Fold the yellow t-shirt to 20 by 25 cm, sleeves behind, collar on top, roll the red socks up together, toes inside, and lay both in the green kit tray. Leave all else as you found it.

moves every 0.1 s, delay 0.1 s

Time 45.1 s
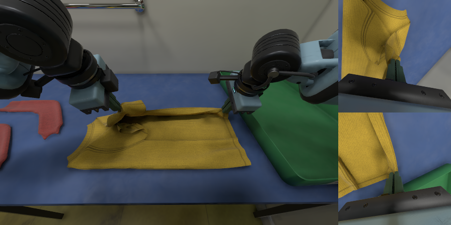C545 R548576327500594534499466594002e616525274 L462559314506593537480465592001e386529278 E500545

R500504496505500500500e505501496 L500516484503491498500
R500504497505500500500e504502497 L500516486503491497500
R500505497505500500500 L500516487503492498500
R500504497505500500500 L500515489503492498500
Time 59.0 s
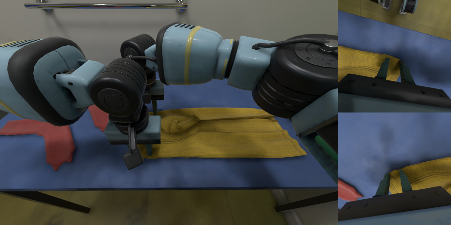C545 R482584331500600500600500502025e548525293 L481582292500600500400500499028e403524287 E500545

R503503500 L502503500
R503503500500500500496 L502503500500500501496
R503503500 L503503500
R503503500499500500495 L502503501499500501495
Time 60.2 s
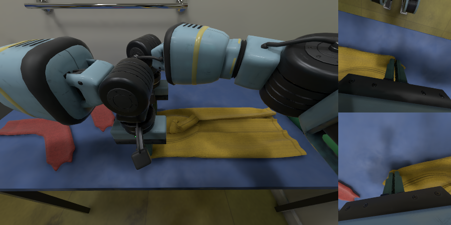C545 R485584331500600500600500503004e552524294 L484582292500600500400500499005e407524289 E500545

L500503500
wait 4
R502500500 L502500500
R504497500 L504496500
R506492500500500499495 L506492500
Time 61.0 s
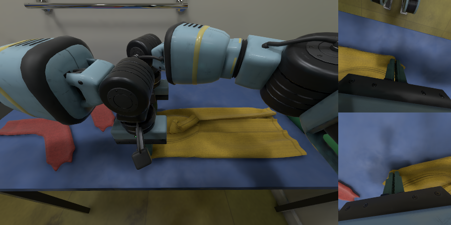C545 R485583331500600500600500503003e552524294 L484581292500600500400500499004e407524288 E500545

R507488500 L507488500
R508486500 L508486500
R509485500 L509485500
R511483500 L511483500499500500500
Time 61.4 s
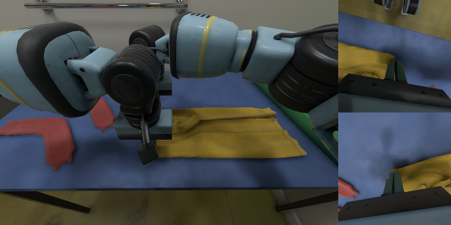C545 R488578331501600500600499503002e555522293 L487576292500600500400500499004e410522289 E500545

R512482500 L512482500
R513482500 L513482500
R514482500 L515482500
R516481500 L516481500
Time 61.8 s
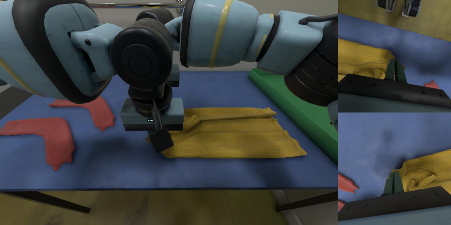C545 R493570331501600500600499503002e559518292 L493568292500600499400500499004e415518289 E500545

R517481500 L517481500e519485499
R518480500 L518480501
R518480500 L519480501
R518481500 L519481500
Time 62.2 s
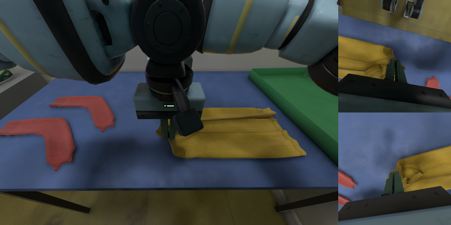C545 R501562331500600500600500502002e565514291 L500560292500600499400500499004e422513289 E500545

R518481500 L519481500
R518481500 L519482500
R518481501 L519482500
R518483500 L518483500
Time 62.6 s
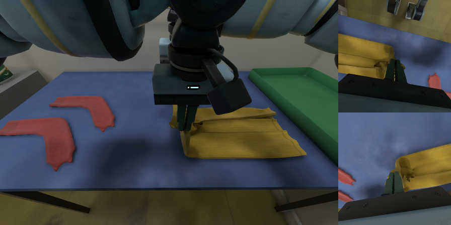C545 R509554331500600500600500503002e571510289 L508552292500600499400500499004e431509289 E500545

R518484500 L518484500
R517485500 L518485501
R516486500 L517486501
R515487500 L515487500
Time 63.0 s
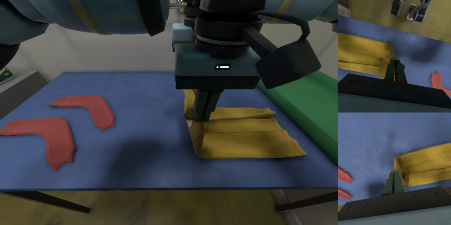C545 R516547331501600500600499502002e576507287 L516545292500600499400500499004e439505287 E500545

R515488500 L515488500
R513489500 L513490500
R511491500 L511491500
R509493500 L509493500
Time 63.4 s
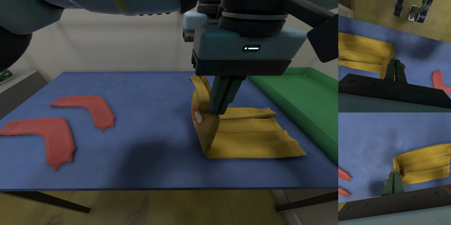C545 R522542331500600500600500502002e580506286 L522540292500600499400500500004e446503286 E500545

R507495500 L508494500
R504497501
R502499500
R500500500
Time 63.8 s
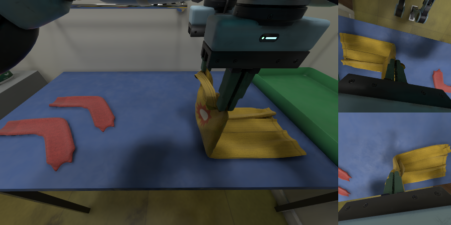C545 R525540331501600500600499502002e582505285 L525538292500600499400500499004e450502284 E500545

hold
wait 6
R499500500 B500499500
R498500500 L498500500 B500498500
R497500500 L496500500e495495498 B500496500
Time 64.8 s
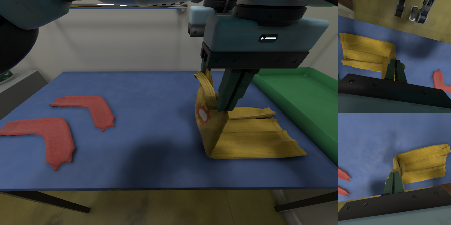C545 R524540331501600500600499502002e582505285 L525538292500600499400500499004e450502284 E500545

R495500500 L495500500e495496499 B500495500
R494499500 L494500500 B500493500
R492500500 L492500500 B500492500
R491501500 L491500501 B500491500
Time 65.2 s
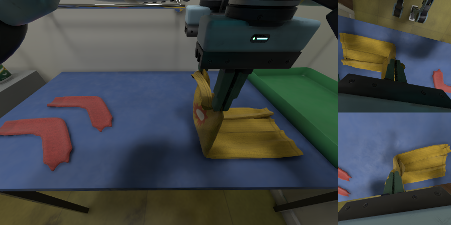C545 R522540331501600500600499502002e580505285 L522538292500600499400500499004e447501284 E500545

R489500500 L490500500 B500490500
R488500500 L488500500 B500488500
R487500500 L487500500 B500487500
R487500500 L487500500 B500486500
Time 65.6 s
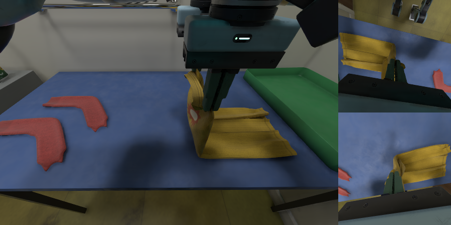C545 R517540331501600500600499502002e576504286 L517538293500600499400500499004e443501285 E500545

R485500500 L486500500 B500486500
R485500500 L485500500 B500485500
R484500500 L484500500 B500484500
R484500500e485497500 L484500500 B500483500
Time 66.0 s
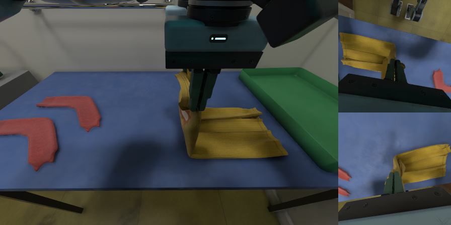C545 R511540331501600500600499502002e570504287 L511538293500600499400500499004e436502286 E500545

R484500500e485497499 L484499500 B500483500
R483500500 L483499500 B500483500
R483500500 L483500500 B500484500
R483500500 L483500500e484499498 B500484500
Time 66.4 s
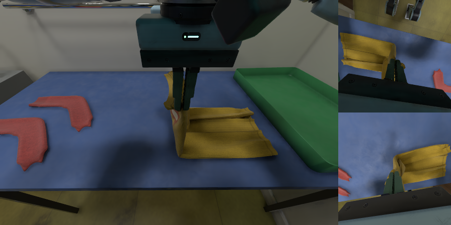C545 R504540331501600500600499502002e563503287 L504538293500600499400500499004e429503286 E500545

R484500500 L483500500e484498497 B499483500
R484500500 L484500500 B499483500
R485500500 L485500500 B500484500
R485500500 L485500500 B500486500
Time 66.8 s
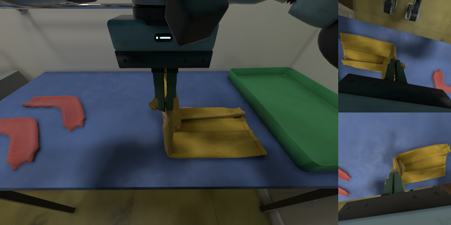C545 R497540332501600500600499502002e556504287 L497538293500600499400500499004e422503285 E500545

R485500501 L485500500 B500486500
R486500500 L486500500 B500487500
R489500500 L489500500 B500488500
R490500500 L489500500 B500489500
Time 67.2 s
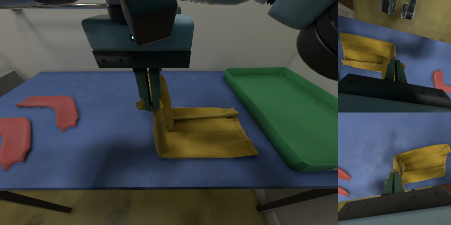C545 R491540332501600500600499502002e549504286 L491538293500600499400500499004e417504284 E500545

R490500500 L490500500 B500490500
R491500500 L491500500 B500491500
R493500500 L493500500 B500493500
R494500500 L494500500 B500494500
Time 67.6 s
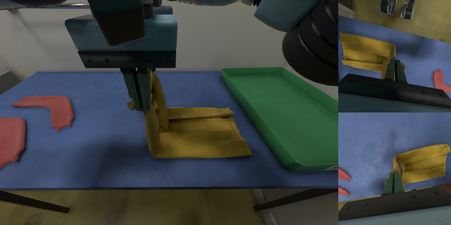C545 R487540332501600500600499502002e545505286 L487538293500600499400500499004e413505284 E500545

R495500500 L496500500 B500496500
L497500500 B500497500
R499500500
hold
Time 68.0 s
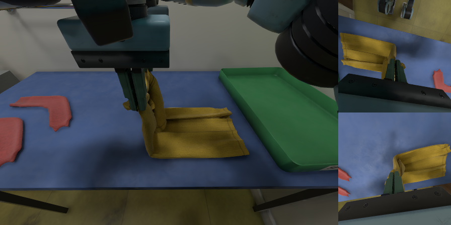C545 R485540331501600500600499502002e543505285 L485538293500600499400500499004e412505283 E500545

hold
hold
B500497500
B500491500
B500482500
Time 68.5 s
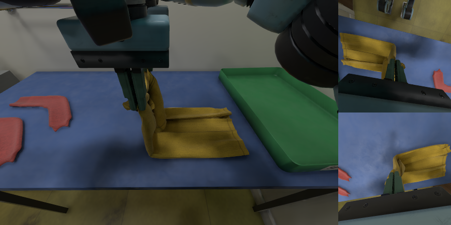C545 R485540332501600500600499502002e543505285 L485538293500600499400500499004e412505283 E500545

B501475500
B501471500
B500471500
B500474500
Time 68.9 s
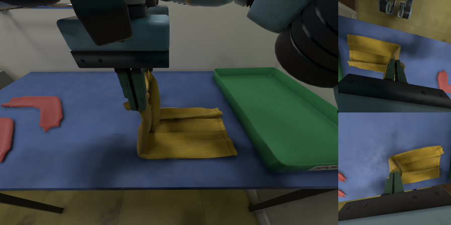C545 R485540332501600500600499502002e543505285 L485538293500600499400500500004e412505283 E500545

B500481500
B500490500
hold
hold
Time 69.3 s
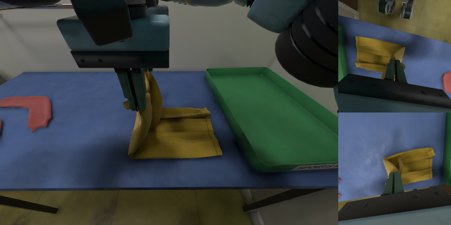C545 R485540332500600500600500502002e543505285 L485538293500600499400500499004e411505283 E500545

hold
hold
hold
hold
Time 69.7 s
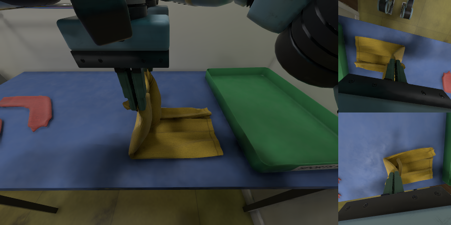C545 R485540331501600500600499502002e543505285 L485538293500600499400500499004e412505283 E500545

hold
R503502500 L503502500
R506503500 L506504500
R509505500 L509505500
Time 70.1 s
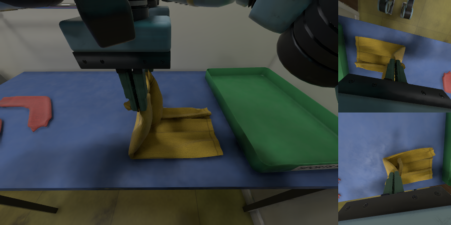C545 R486541332501600500600499502002e544505285 L486539293500600499400500499004e412505283 E500545

R510506500 L510506500
R512507501 L511508500
R513508501 L513509500
R514510500 L515510500
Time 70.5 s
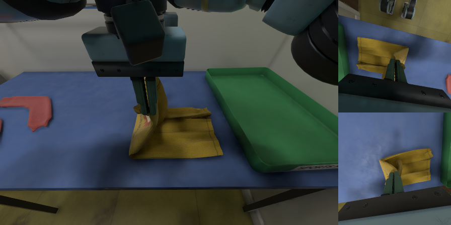C545 R491543332501600500600499502002e550505287 L491542293500600499400500499004e416506285 E500545

R515511500 L515511500
R515511501 L516512500
R516512501 L516513500
R516514500 L516514500
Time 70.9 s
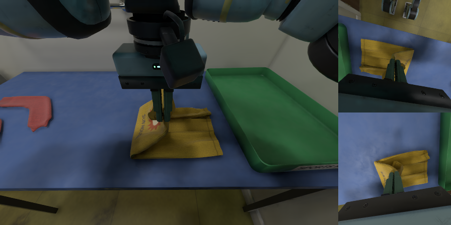C545 R497548332501600500600499502002e558507288 L497547293500600499400500499004e421507287 E500545

R517514500 L516515500
R517514501 L516516500
R516515501 L516516500
R515516500 L516517500e514504503
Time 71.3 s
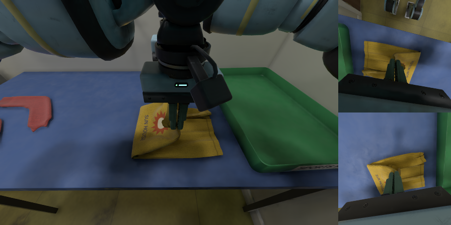C545 R504554332501600500600499503002e566510290 L504553293500600499400500499004e427510289 E500545

R515516500 L515517500
R514516501 L515517500
R514517501 L514517500
R513517501 L513517500
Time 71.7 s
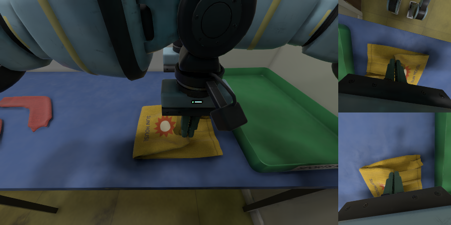C545 R510562332501600500600499503002e574513290 L511561293500600499400500499004e433513291 E500545

R512516501 L512517501
R511516500 L511517500501500500500
R510515500 L510516500
R509514500 L510515499
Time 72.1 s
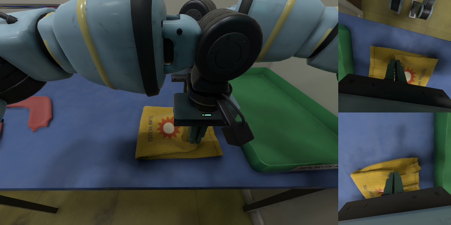C545 R515569332501600500600499503002e579516290 L516568293500600500400500499004e438516292 E500545

R509514501 L509514500
R507513501 L507513500
R506511500 L506511500
R505509500 L504509500e504501500
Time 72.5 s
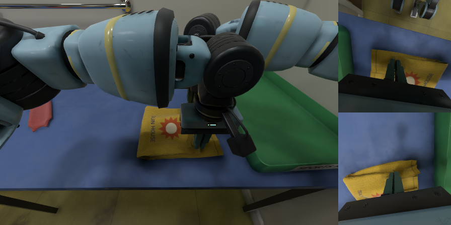C545 R519574332500600500600500503002e583519290 L519574293500600500400500499004e442520293 E500545

R504507500 L503507500
R502504500500500501500 L502504500
hold
hold
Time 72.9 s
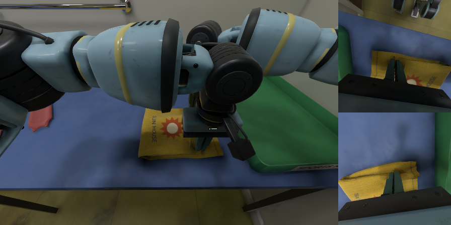C545 R520577332500600500600500503002e585521290 L520577293500600500400500499004e443521293 E500545

hold
R500497500 L501498500
R501495500500500499500 L501495500
R502493500 L502493500
R502492500 L502492500500500499500
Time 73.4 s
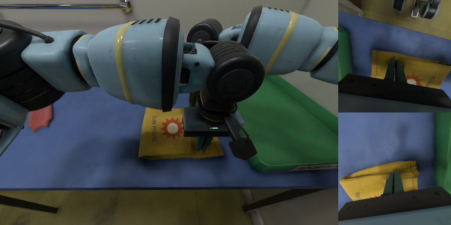C545 R520576332500600500600500503002e585521290 L521576293500600500400500499004e443520293 E500545

R504491501 L503491500
R505491501500500499500 L504491500
R506491501 L506491500500500499500
R507492500500500499500 L507492500
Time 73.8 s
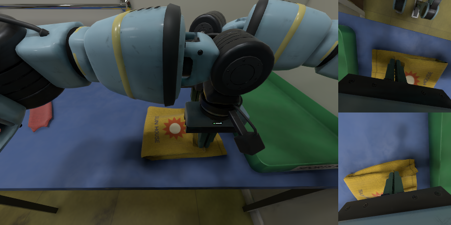C545 R522572332501600500600499503002e585519290 L522572293501600500400501499004e444519292 E500545

R508495500500500499500 L508494500
R508497500500500499500 L509497500500499499500
R509500501500500499500 L510500500
R509503501500500499500 L509503500500500499500
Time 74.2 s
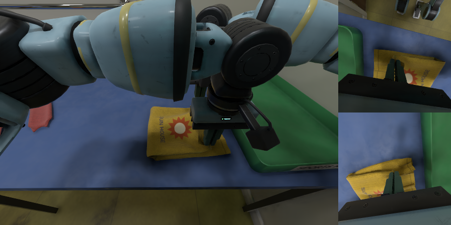C545 R525570333502600500600498503002e587518289 L525569293502600500400502499004e447518292 E500545

R509506501500500499500 L508506500
R508507501500500499500 L507508500500500499500
R506509501500500499500e503501499 L506509500
R505510500500500499500e502499499 L505509500500500499500
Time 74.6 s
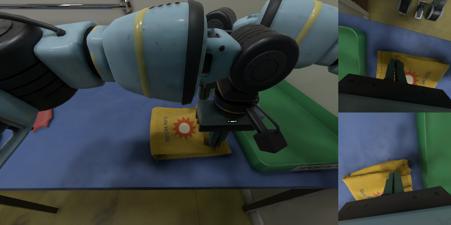C545 R529572333504600500600496503002e589519288 L529572293503600500400503499004e450520292 E500545

R504509500500500499500e502502500 L504509500
R503508501 L503508500500500499500
R501508501500500499500 L502508499
R501506500 L501507500
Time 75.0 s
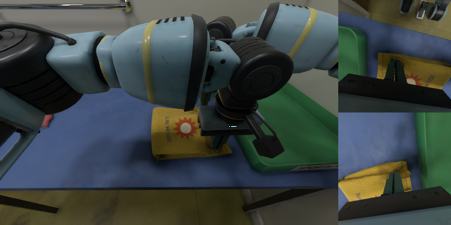C545 R530576333505600500600495503002e590520288 L531575293505600500400505499004e451522292 E500545

R500503500
hold
R500500500
hold
